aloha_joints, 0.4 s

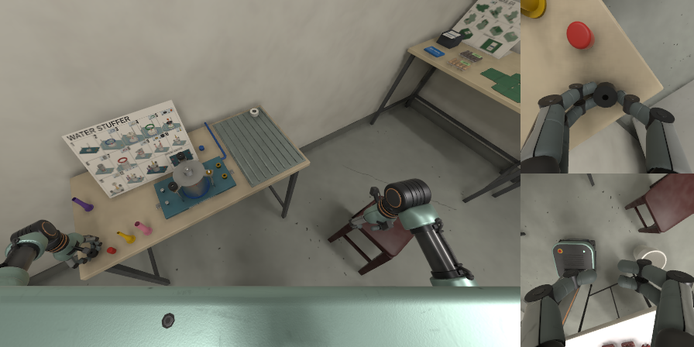R joints -13 31 116 31 -98 99, 351 -346 970, 1 0 -100, 7 -100 0, 26, tips 0 -22 130, 12 21 131, -12 21 131. L joints -1 45 44 56 -59 -51, 295 642 818, 0 0 -100, -97 26 0, 24, tips 0 20 145, 12 -22 146, -12 -20 146. Torso joints 906. Base. Head 0 57. Camera 122 1 1654, 54 0 -84, 0 -100 0
[-0.016, 0.792, 0.774, 0.978, -1.025, -0.896, 0.19, 0.000, 0.020, 0.145, 0.012, -0.022, 0.146, -0.012, -0.020, 0.146, -0.231, 0.548, 2.017, 0.541, -1.714, 1.728, 0.21, 0.000, -0.022, 0.130, 0.012, 0.021, 0.131, -0.012, 0.021, 0.131, 0.906, 0.000, 0.000, 0.000, 0.001, 1.001]

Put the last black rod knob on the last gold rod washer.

[-0.090, 0.824, 0.991, 0.956, -1.102, -0.727, 0.07, 0.000, 0.005, 0.139, 0.012, -0.010, 0.142, -0.012, -0.009, 0.142, -0.231, 0.549, 2.017, 0.542, -1.714, 1.728, 0.21, 0.000, -0.023, 0.130, 0.012, 0.021, 0.131, -0.012, 0.021, 0.131, 0.906, 0.000, 0.000, 0.000, 0.000, 1.001]
